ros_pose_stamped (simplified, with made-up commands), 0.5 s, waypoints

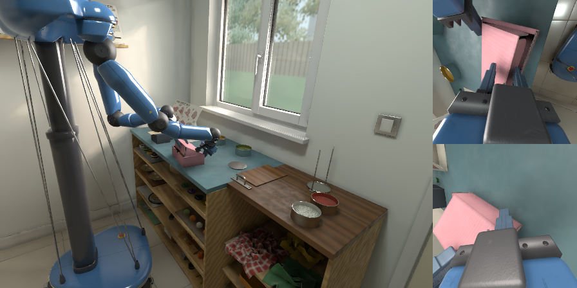R 606 -26 869, 5 62 -79, 51 -69 -51, 0. L 477 21 940, 43 2 -90, -90 -5 -43, 38. Base. Camera 92 -1262 1416, 40 85 -33, 91 -41 5
right_pose: {position: {x: 0.6057, y: -0.0256, z: 0.8685}, orientation: {x: -0.913, y: -0.242, z: -0.108, w: 0.309}}
right_gripper: {position: 0.0000}
left_pose: {position: {x: 0.4767, y: 0.0208, z: 0.9401}, orientation: {x: -0.709, y: 0.671, z: -0.150, w: 0.159}}
left_gripper: {position: 0.0382}
base: {forward: 0.0000, left: 0.0000, turn_left: 0.000}

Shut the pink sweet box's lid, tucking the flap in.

right_pose: {position: {x: 0.6033, y: -0.0252, z: 0.8661}, orientation: {x: -0.914, y: -0.242, z: -0.106, w: 0.309}}
left_pose: {position: {x: 0.4748, y: 0.0206, z: 0.9134}, orientation: {x: -0.707, y: 0.665, z: -0.165, w: 0.177}}
left_gripper: {position: 0.0378}
base: {forward: 0.0000, left: 0.0002, turn_left: 0.000}
